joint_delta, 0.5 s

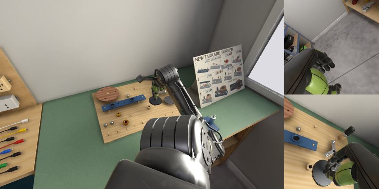R joints -28 32 70 122 30 -96 26, 173 -627 122, 0 -1 -100, 42 -91 1, 0, tips 16 40 124, 23 52 124, 6 58 125, -10 41 57, -21 40 52. L joints -47 58 93 132 68 -109 41, 222 532 285, 1 1 -100, -71 -71 -1, 41, tips 15 -19 124, 21 -75 125, 4 -75 125, -13 -75 121, -28 -76 109. Torso joints 466. Base. Head -70 40. Camera 49 -81 595, 26 -72 -64, -94 -34 0

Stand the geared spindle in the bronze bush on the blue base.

R405348711560605509389500t501519492i498494497m500486493r499501499l500501499 L500500498500499502500499t500500500i500500500r500500500l500500500 B500500500
